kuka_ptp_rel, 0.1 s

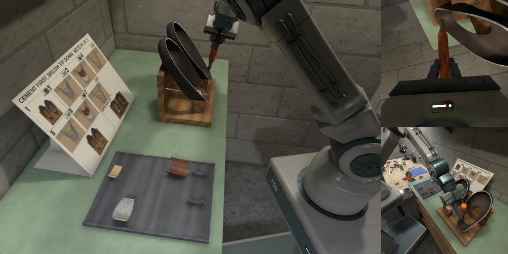R joints 24 43 -65 104 57 21 -3, 205 -614 253, -11 -68 -73, 93 -32 15, 25. Torso joints 554. Camera 501 311 665, -17 -73 -66, -98 19 4

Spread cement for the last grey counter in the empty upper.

PTP_REL {A1 -0.25, A2 0.63, A3 -0.30, A4 -0.18, A5 0.13, A6 -0.51, A7 0.41}
GRIP(0.1)
